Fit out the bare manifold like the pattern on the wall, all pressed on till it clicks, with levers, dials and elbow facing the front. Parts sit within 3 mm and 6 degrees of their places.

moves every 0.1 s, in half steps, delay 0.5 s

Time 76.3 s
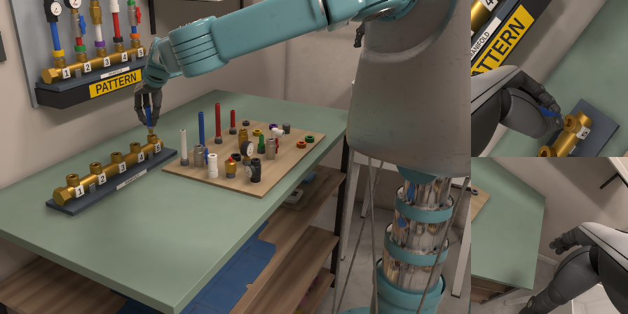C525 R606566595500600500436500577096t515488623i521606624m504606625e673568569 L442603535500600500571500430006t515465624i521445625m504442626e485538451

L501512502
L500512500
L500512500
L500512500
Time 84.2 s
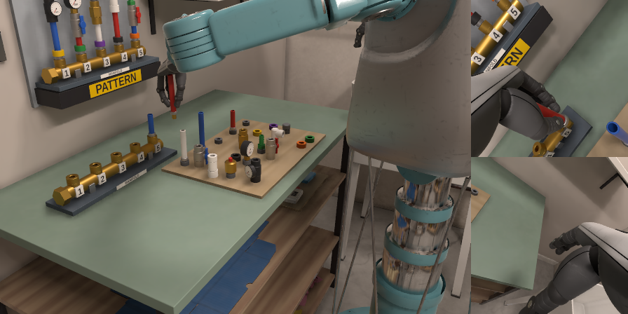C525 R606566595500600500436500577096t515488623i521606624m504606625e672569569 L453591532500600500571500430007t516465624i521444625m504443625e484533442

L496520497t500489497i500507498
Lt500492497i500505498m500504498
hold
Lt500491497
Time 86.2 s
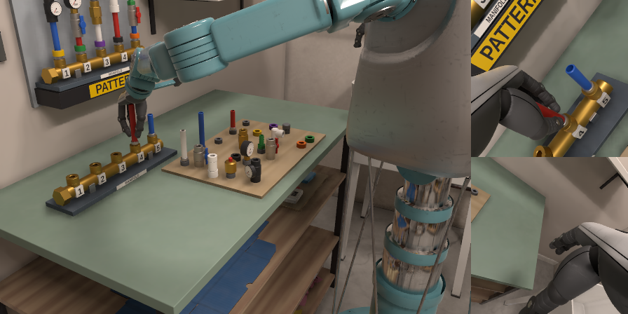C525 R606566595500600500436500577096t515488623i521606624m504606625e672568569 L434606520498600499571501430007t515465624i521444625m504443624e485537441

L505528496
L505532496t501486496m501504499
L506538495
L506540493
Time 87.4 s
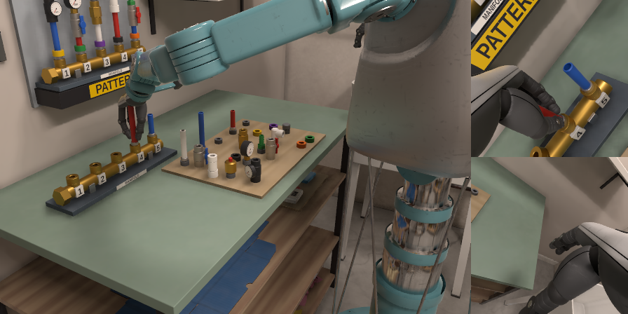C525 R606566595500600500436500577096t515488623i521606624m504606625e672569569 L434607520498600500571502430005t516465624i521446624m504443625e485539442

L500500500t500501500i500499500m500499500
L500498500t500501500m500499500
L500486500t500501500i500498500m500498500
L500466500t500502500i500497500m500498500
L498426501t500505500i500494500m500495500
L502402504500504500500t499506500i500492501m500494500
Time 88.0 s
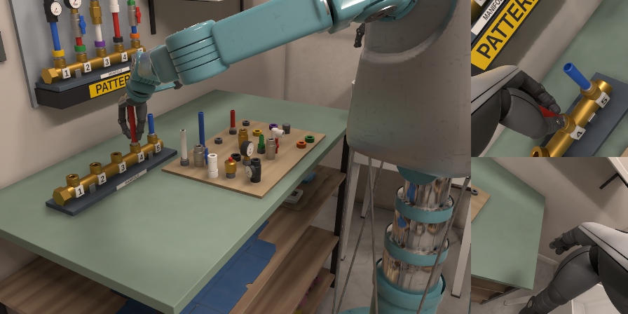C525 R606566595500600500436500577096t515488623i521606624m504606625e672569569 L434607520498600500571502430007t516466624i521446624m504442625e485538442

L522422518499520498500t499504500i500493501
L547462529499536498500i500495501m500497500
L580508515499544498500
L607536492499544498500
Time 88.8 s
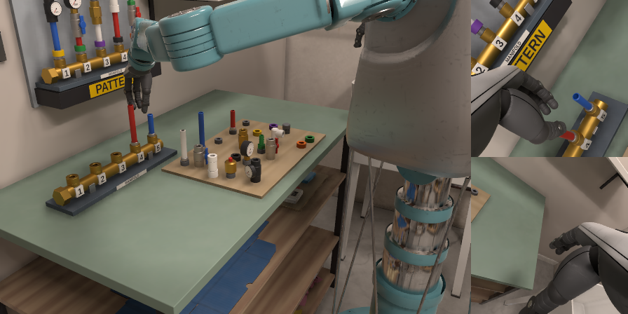C525 R606566595500600500436500577096t515488623i521606624m504606625e672568569 L444590524498600500555501416023t515473624i521434625m504434625e484532437

L521510497501504497500
hold
L500500500
hold
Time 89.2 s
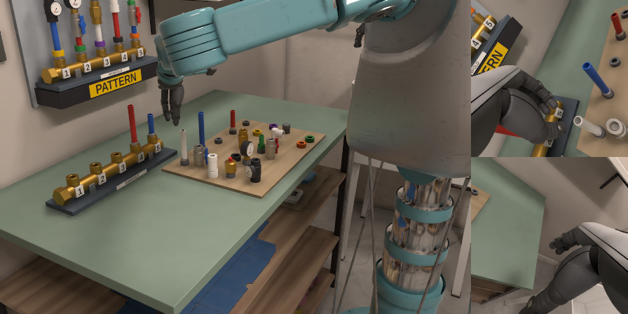C525 R606566595500600500436500577096t515488623i521606624m504606625e672569569 L464597519499600500536500407024t515473624i521434625m504434625e486532428

L500502500
L500516500
L500534500
L498558501
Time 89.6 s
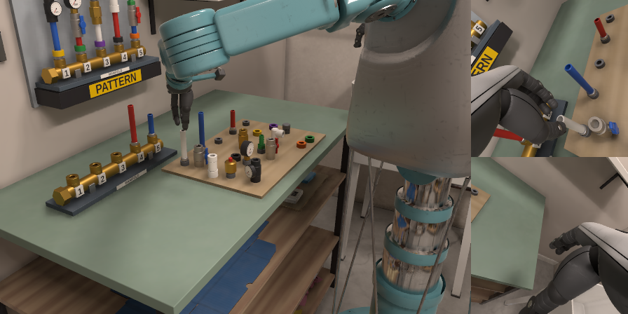C525 R606566595500600500436500577096t515488623i521606624m504606625e672569569 L466599519500600500535500406024t515473624i521434625m504434625e486532427

L500574500
L500574500
L500560500
L500542500
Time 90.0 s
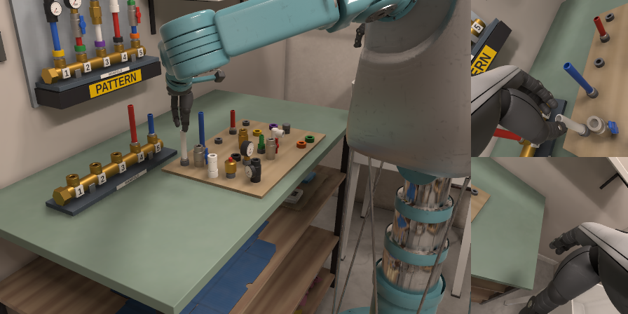C525 R606566595500600500436500577096t515488623i521606624m504606625e672568569 L466602519500600500535500406024t515473624i521434625m504434625e486533427

L500526500t500497500i500503500m500502500
L500512500498500501500t500494500i500505500m500504500
Li500505500m500504500
L500500500t500495500i500505500m500505500
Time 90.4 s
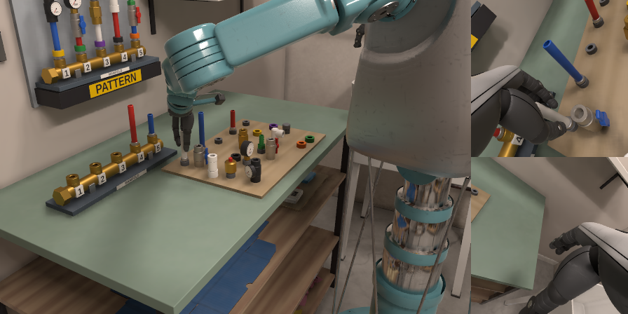C525 R606566595500600500436500577096t515488623i521606624m504606625e672569569 L466617519500600500535500406024t515473624i521434625m504434625e487540431

Lt500496500i500505500m500505500
Lt500496500i500506500m500505500
Lt500501500i500501500m500505500
Lm500505500
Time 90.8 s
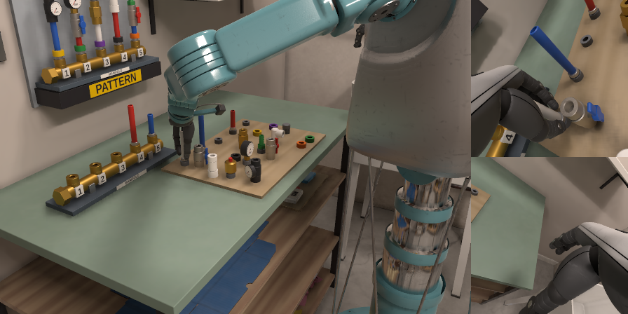C525 R606566595500600500436500577096t515488623i521606624m504606625e672568569 L466620519500600499535500406015t515468624i521438626m504437625e488542432

Lt500494498i500505498m500500499
Lt501487496i500509497m500501498
L500498500t501486496
L500484500m500503499
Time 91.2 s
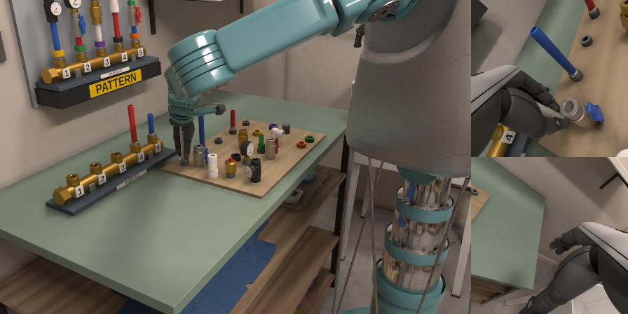C525 R606566595500600500436500577096t515488623i521606624m504606625e672568569 L466620519500600499535500406009t515467625i521442626m504442625e488541432

L500464500500498500500i499508497
L495434498500494500500i499509497
L489406496500492500500m500504498
L474388492500486500500
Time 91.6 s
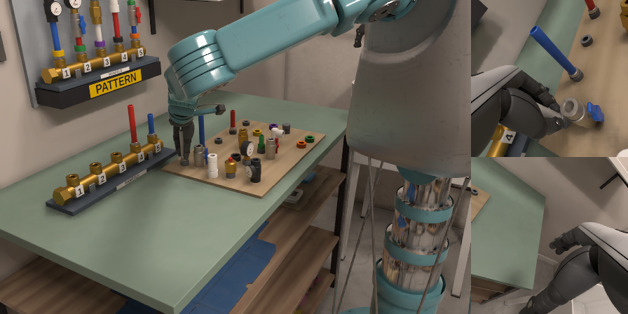C525 R606566595500600500436500577096t515488623i521606624m504606625e672569569 L466620519500600499535499406007t515465624i522444625m504442625e488541432

L456384486500482500500t502488496
L429398476500478500500t502487496i498510497
L410418467499476498500e495462489
L392446462499474498500t502486496i499510496e496476500
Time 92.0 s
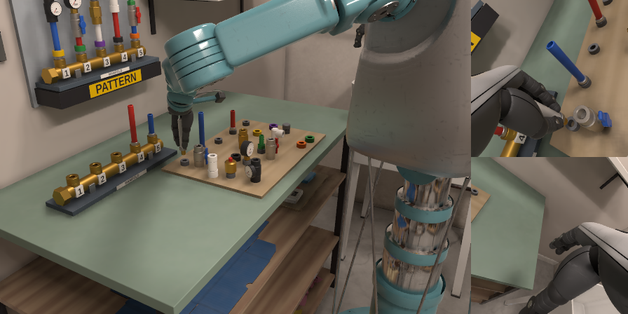C525 R606566595500600500436500577096t515488623i521606624m504606625e672569569 L465607518500600499538500407006t515464624i522444626m504442625e487536428

L384476460500474500500i499511496e495490509
L393524464500476500500t502485495i499511495m501504498e498508519
L409560470501478502500i499512495
L440582480501482502500
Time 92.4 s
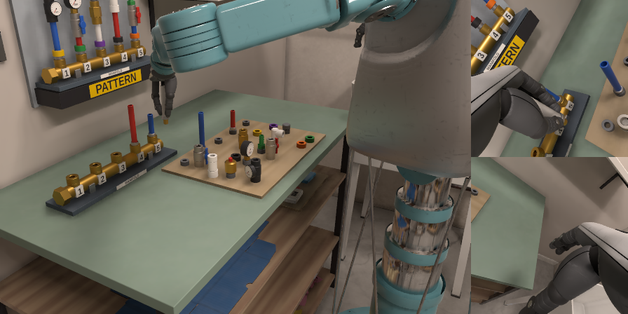C525 R606566595500600500436500577096t515488623i521606624m504606625e672568569 L452586514500600499552499414006t515464624i521443626m504443625e485527424

L470586488499486503500
L489570496
L497546499499496503500
L500522500
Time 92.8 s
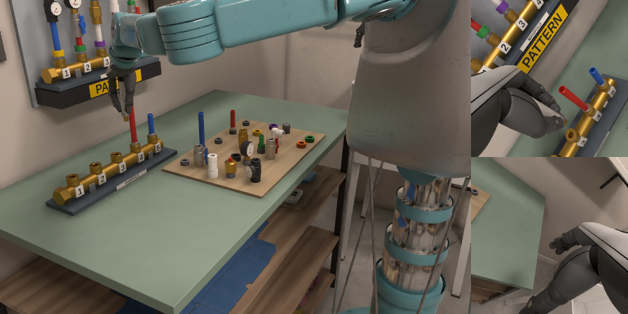C525 R606566595500600500436500577096t515488623i521606624m504606625e672568569 L429588506501600500566499425006t515464624i521444626m504443625e485528429

hold
hold
hold
L502504499504500498500
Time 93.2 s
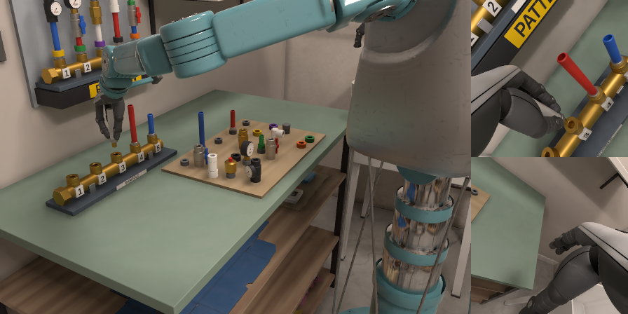C525 R606566595500600500436500577096t515488623i521606624m504606625e673568569 L425602504500600499571500430006t515464624i521444626m504443625e485534433

L504508498508500498500
L503508496508500498500
L502510499
L500512500502500499500
L500512500
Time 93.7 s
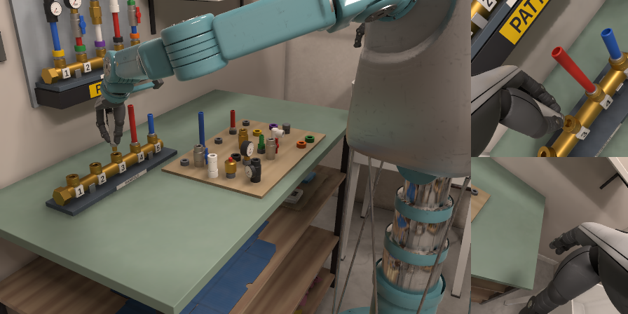C525 R606566595500600500436500577096t515488623i521606624m504606625e673568569 L425603504500600500571500430006t515464624i521444626m504443625e485535433

L500510500
L500512500
L500512500t503485495
L500512500
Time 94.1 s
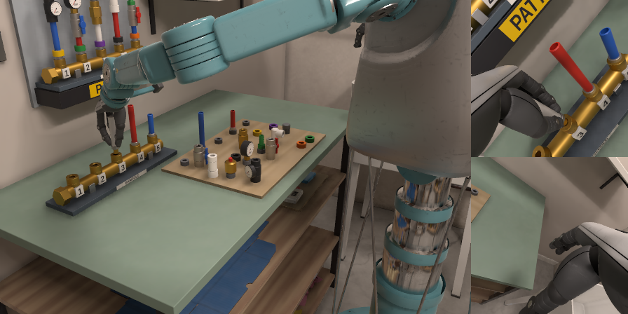C525 R606566595500600500436500577096t515488623i521606624m504606625e673568569 L426606504501600504571502430006t515464624i521444626m504443625e486536432

L502512499
L502512499
L504518498
L504522498
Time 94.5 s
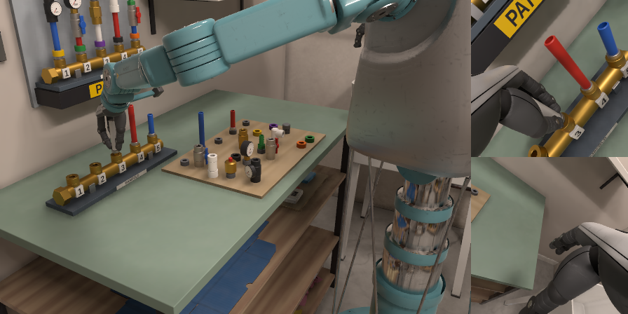C525 R606566595500600500436500577096t515488623i521606624m504606625e673568569 L425608504501600504571502430006t515464624i521444626m504443625e486537433

L505526497
L505530497
L506534495t502484494i499511496
L507538497
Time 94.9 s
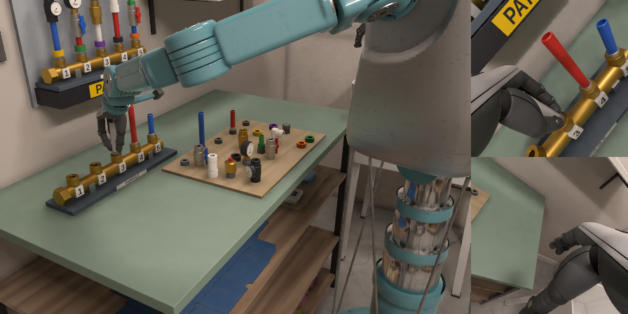C525 R606566595500600500436500577096t515488623i521606624m504606625e673568569 L425609504500600505571503430006t515464624i521444625m504443624e486537433

L496502502500500500500
hold
L496504502
hold
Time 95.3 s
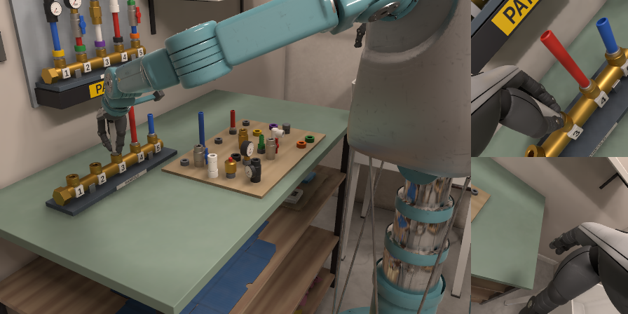C525 R606566595500600500436500577096t515488623i521606624m504606625e673568569 L425609504499600506571504430006t515464624i521444625m504443623e486538433

hold
hold
Lt501487496i499507497m500502499
L498502501t500496499i500502499m500501500
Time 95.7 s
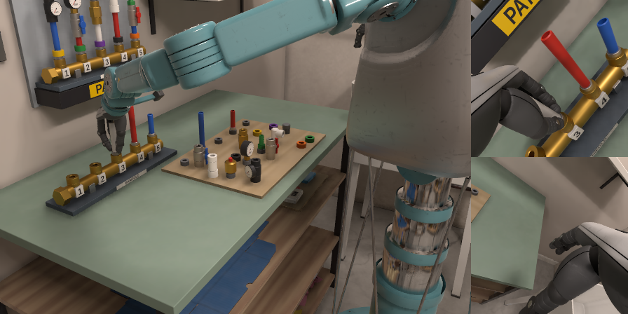C525 R606566595500600500436500577096t515488623i521606624m504606625e672569569 L425609504499600506571504430006t515465624i521445625m504444624e486538433

L498500501t500501500i500499500m500499500
L498498501t500501500i500499500m500499500
L498486501t500501500i500498500m500498500
L498466501t500502500i500498500m500497500
L500430500t500505500i500493500m500494500
L503400501t500506500i500491500m500493501
L512382512t500504500i500493500
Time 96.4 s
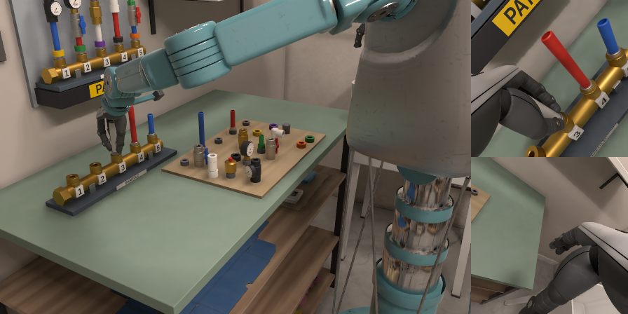C525 R606566595500600500436500577096t515488623i521606624m504606625e672568569 L425609504500600506571504430009t515467624i521444625m504443624e486538433

L528384527497500499500t500501500
L556420553
L581466579m500499500e491492528
L594506593497500499500e493510545
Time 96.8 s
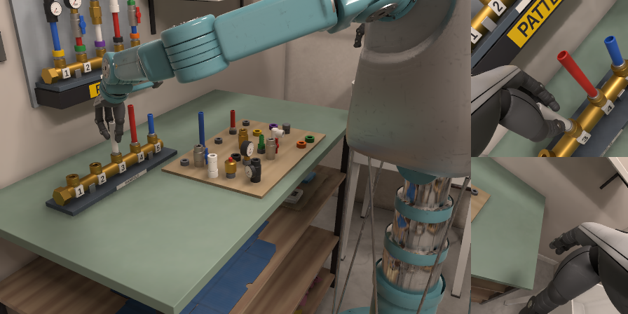C525 R606566595500600500436500577096t515488623i521606624m504606625e672568569 L425596505499600506572505430020t515472625i521437625m504437624e485532429

L594528593
L596542592497502499500
L595544590
L594542591497500499500
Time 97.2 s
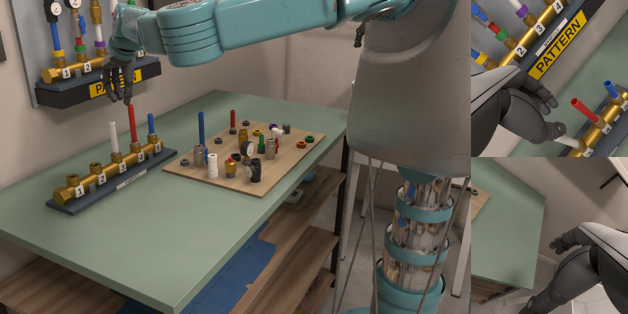C525 R606566595500600500436500577096t515488623i521606624m504606625e673568569 L436579515499600505572504430024t515473625i521434625m504434625e484527430

L594542591
L595544590497500499500e523534591
L595544588e528530593
L593542589e538530595
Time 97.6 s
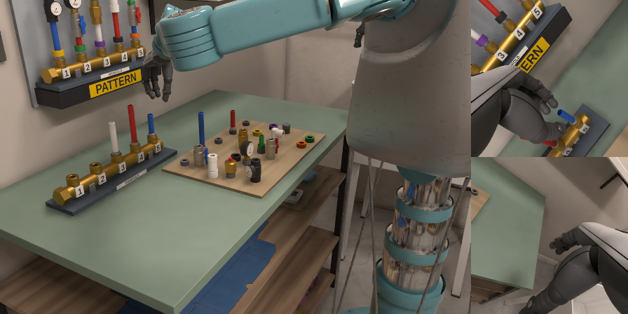C525 R606566595500600500436500577096t515488623i521606624m504606625e672568569 L456586535500600503571502430025t515473625i521434625m504434625e484534443

L593542589497500499500e547530595
L584538580e550524587
L572532568
L549522548
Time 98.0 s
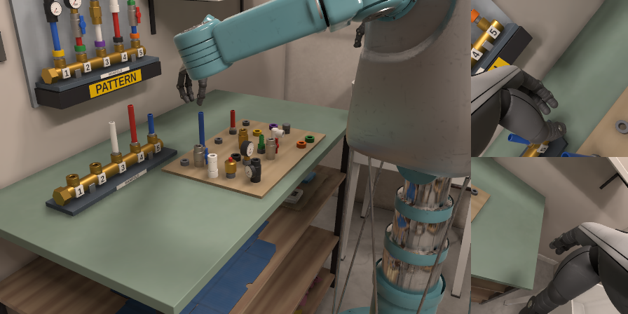C525 R606566595500600500436500577096t515488623i521606624m504606625e672568569 L476595554500600501571501430025t515473625i521434625m504434625e489542463

L531514528
L513506514
hold
hold
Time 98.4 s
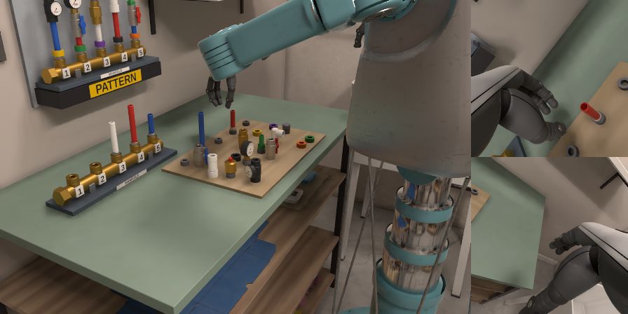C525 R606566595500600500436500577096t515488623i521606624m504606625e672568569 L494603571501600499572499430025t515473625i521434625m504434625e499547481

hold
hold
L499520498
L499542498501502502500
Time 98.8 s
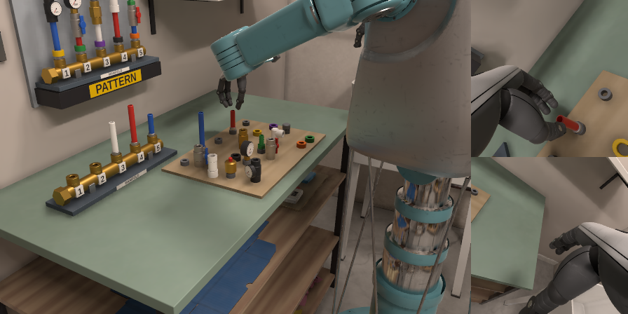C525 R606566595500600500436500577096t515488623i521606624m504606625e672568569 L498605575501600500571499430025t515473625i521434625m504434625e502548485

L501560497
L500564500
L500552500
L500532500t500496500i500503500m500502500
L500516500t500494500i500505500m500505500
L502506499i500505500
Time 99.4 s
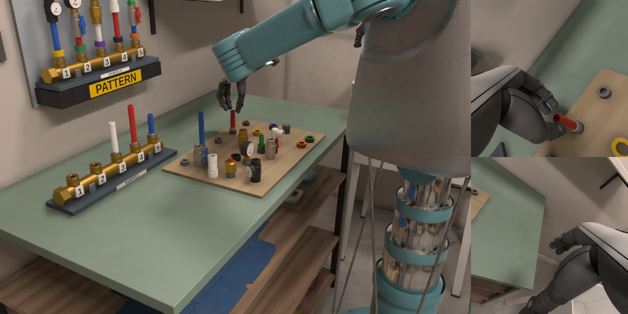C525 R606566595500600500436500577096t515488623i521606624m504606625e672569569 L498610574500600500571500429025t515473625i521434625m504434625e504551485

Lt500495500i500505500m500505500
Lt500495500i500505500m500505500
Lt500495500i500505500m500505500
Lt500499500i500506500m500505500
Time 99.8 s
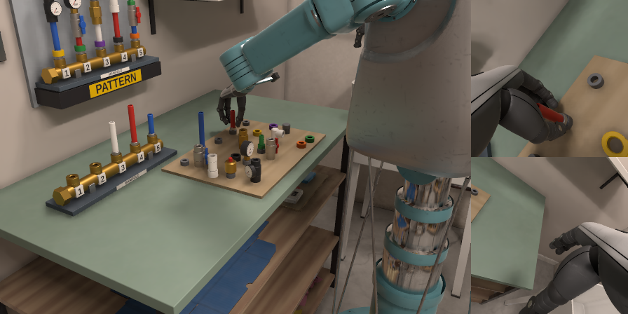C525 R606566595500600500436500577096t515488623i521606624m504606625e672569569 L498620574500600500571500429021t515471625i521435625m504435625e507554486

Lt501496498i499503499m500501499
Lt501489496i499505497m500502498
Lt502482494i499508496m500503498
L500496500t501488497i500506498m500503499
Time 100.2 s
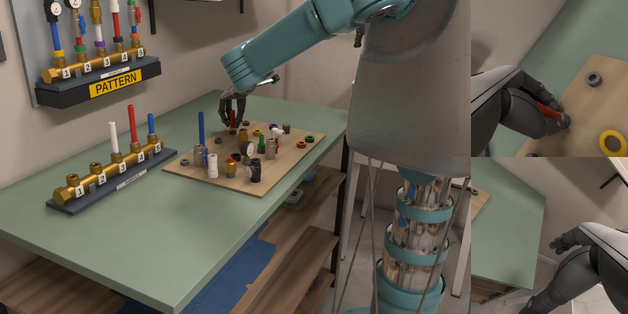C525 R606566595500600500436500577096t515488623i521606624m504606625e672569569 L498620574500600500571500429010t515466625i521441626m504441625e507554486

L500482500t501490497i500507498
L496464497m501504498e482480495
L478440477500498500500i499508497
L454426453
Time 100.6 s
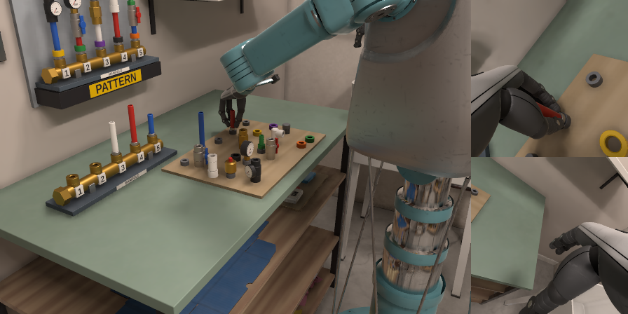C525 R606566595500600500436500577096t515488623i521606624m504606625e672569569 L498620574500600500571500429007t515465624i521443625m504442625e507554486

L432430430499498498500t501489496
L418442415499496498500t501487496i499508497
L409452406500494500500t501486495i499509496m500505498e445464407
L408456404t501485495i499510496
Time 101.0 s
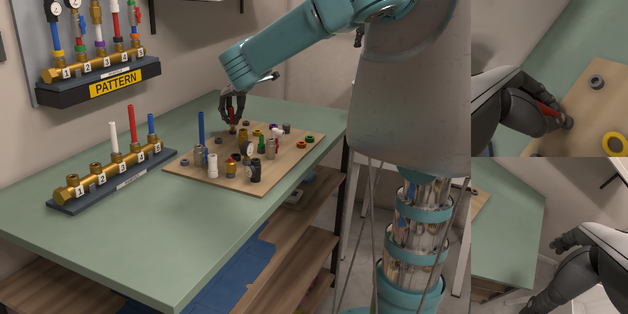C525 R606566595500600500436500577096t515488623i521606624m504606625e673568569 L497615574500600500571500430007t515464624i522442626m504442625e503551483

L408458404500496500500t501488496i499508497m500504498
L408458404497494499500t501490497i499507498m500503499
L408458404497494499500
L407456405500494500500
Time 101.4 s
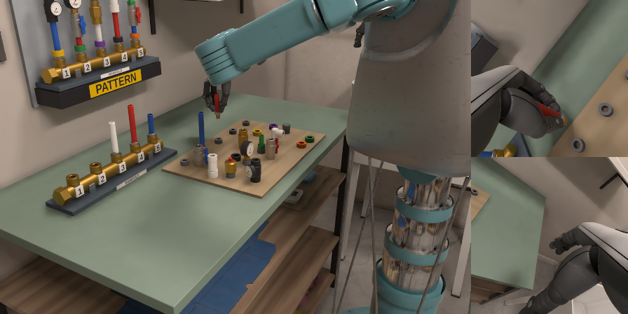C525 R606566595500600500436500576096t515488623i521606624m504606625e673568568 L482601558500600500573500431006t515464624i521443625m504442625e491545465

L407458405500494500500e492454422
L408458402500494500500
L406456403500494500500
L408460404500494500500i500508497
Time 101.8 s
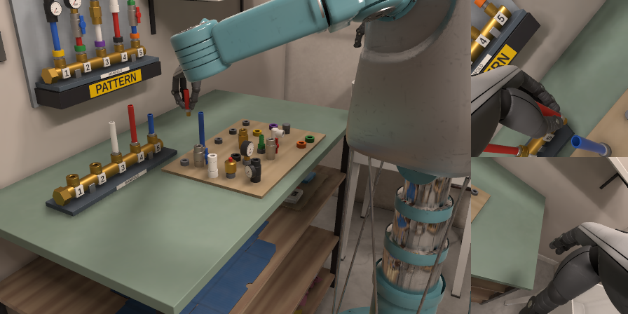C525 R606566595500600500436500577096t515488623i521606624m504606625e673568569 L463592538500600500575500434007t515464624i521442625m504442625e485537446

L407470405498494501500t501488496i500509497m501504498
L409488406498494501500t501486495i500510496m501505497
L421536418500494500500i499510496
L439582436m500505498
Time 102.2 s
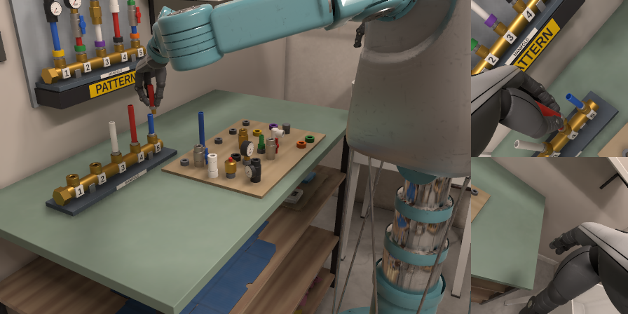C525 R606566595500600500436500577096t515488623i521606624m504606625e673568569 L443583517500600500578500437007t515464624i521442626m504442625e484528430

L462604462500496500500
L483598482
L495576494499498503500
L499550498e500514513
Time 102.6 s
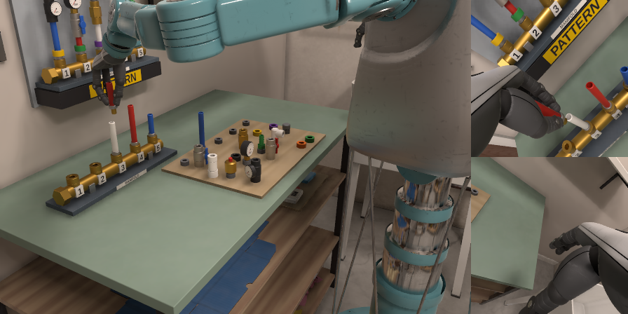C525 R606566595500600500436500577096t515488623i521606624m504606625e673568569 L424578497500600500581500441006t515464624i522443625m504442625e486525423

L501524502
L500508500
hold
L500500500
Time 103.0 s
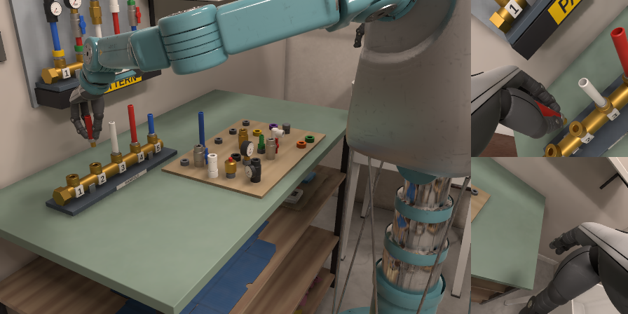C525 R606566595500600500436500577096t515488623i521606624m504606625e673568569 L417598489500600500582500443006t515464624i521443625m504442625e486532426

hold
L502504499502500504500
L504508498503500505500
L503510496
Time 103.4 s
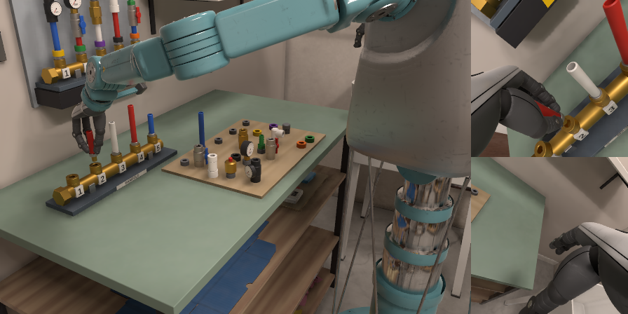C525 R606566595500600500436500577096t515488623i521606624m504606625e672568569 L417603489499600500582500443006t515464624i521443625m504442625e486533427

L502512499501500502500
L500512500
L500512500
L500512500
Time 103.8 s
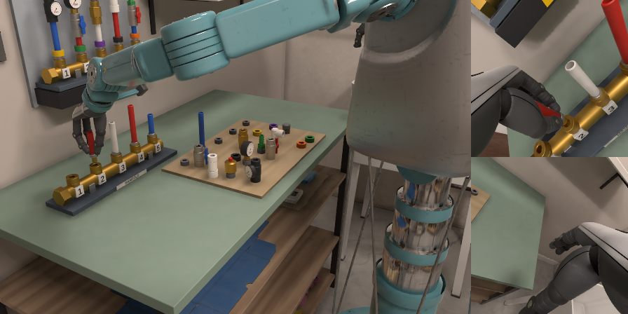C525 R606566595500600500436500577096t515488623i521606624m504606625e673568569 L417604489497600501582503443006t515464624i521443625m504442625e486533426

L500512500
L500512500
L502512499
L502512499
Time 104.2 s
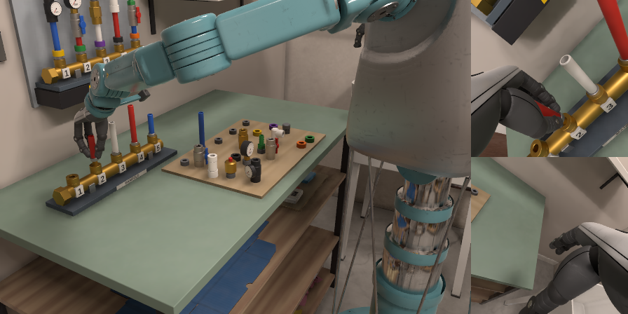C525 R606566595500600500436500577096t515488623i521606624m504606625e672568569 L417607489496600501582504443006t515464624i521443625m504442625e487534427

L504516498
L504520498
L505524497
L505528497
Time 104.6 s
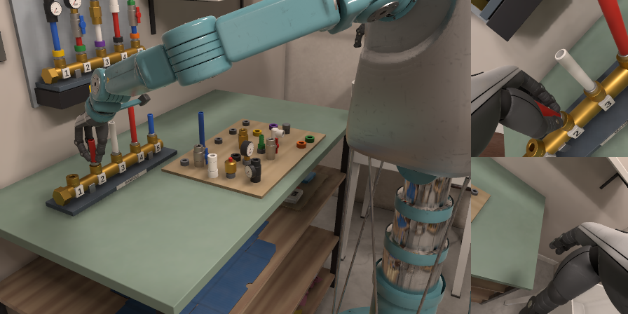C525 R606566595500600500436500577096t515488623i521606624m504606625e672568569 L417609489496600501582504443006t515464624i521443625m504442625e487535427

L507532497
L507536497t502485495m500504499
L509540496
L497502499500500500500
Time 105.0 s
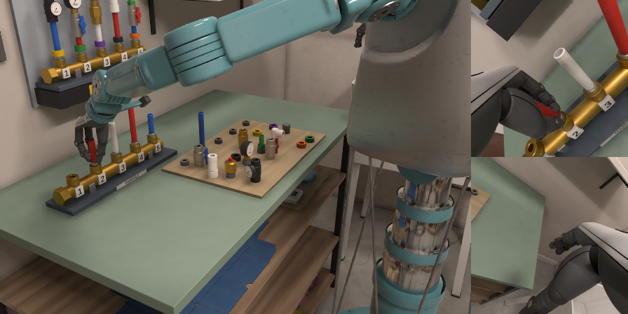C525 R606566595500600500436500577096t515488623i521606624m504606625e673568569 L417609489495600502582505443006t515464624i521443625m504442624e487536428

L496502500
hold
hold
hold
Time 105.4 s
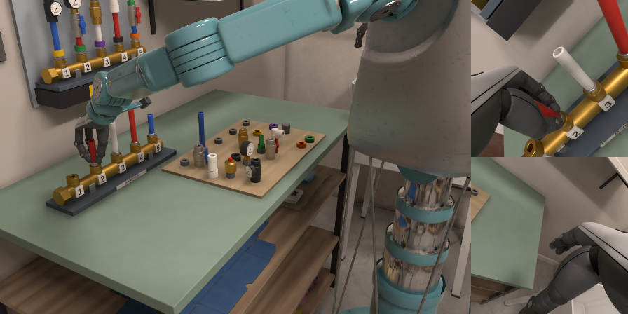C525 R606566595500600500436500577096t515488623i521606624m504606625e673568568 L417609489494600503582506443006t514464624i521444625m504442623e487536428

hold
Lt501491497i500504498m500502499
L498502501t500499500i500501500m500501500
L498500501t500501500i500499500m500499500
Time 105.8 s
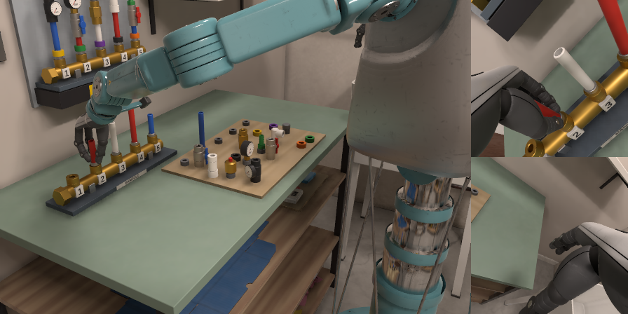C525 R606566595500600500436500577096t515488623i521606624m504606625e673568569 L417609489494600503582506443006t515465624i521444625m504443624e487536427

L497498499t500501500i500498500m500498500
L497488499t500502500i500498500m500497500
L500470500t500502500i500497500m500497500
L501436502t500506499i500493500m500494500
L507406506499500498500t500505500m500494501
L532402527i500495500
